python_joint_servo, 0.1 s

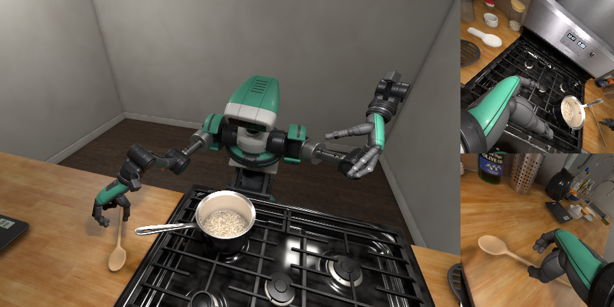R joints 108 14 -24 55 -1 -107 53, 759 -307 56, 14 3 -99, 56 -83 5, 37, tips 15 21 124, 23 73 125, 6 72 125, -10 40 66, -21 40 59. L joints 128 48 -27 78 79 -115 91, 554 297 290, 27 -80 -53, -76 -52 39, 96, tips 15 12 123, 21 -106 124, 4 -106 125, -13 -107 122, -28 -104 102. Torso joints 63. Camera 1096 149 627, -79 -22 -58, -27 96 1
right.servo_j([1.892, 0.246, -0.416, 0.955, -0.018, -1.869, 0.931])
right.gripper.move(0.037)
right.move_thumb(0.015, 0.021, 0.124)
right.move_index(0.023, 0.073, 0.125)
right.move_middle(0.006, 0.072, 0.125)
right.move_ring(-0.010, 0.040, 0.066)
right.move_little(-0.021, 0.040, 0.059)
left.servo_j([2.232, 0.833, -0.472, 1.361, 1.373, -2.009, 1.584])
left.gripper.move(0.096)
left.move_thumb(0.015, 0.012, 0.123)
left.move_index(0.021, -0.106, 0.124)
left.move_middle(0.004, -0.106, 0.125)
left.move_ring(-0.013, -0.107, 0.122)
left.move_little(-0.028, -0.104, 0.102)
torso.move(0.063)

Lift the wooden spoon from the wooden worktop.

right.servo_j([1.910, 0.216, -0.432, 0.849, -0.026, -1.843, 0.924])
right.gripper.move(0.036)
right.move_little(-0.021, 0.039, 0.060)
left.servo_j([2.230, 0.833, -0.472, 1.363, 1.373, -2.009, 1.585])
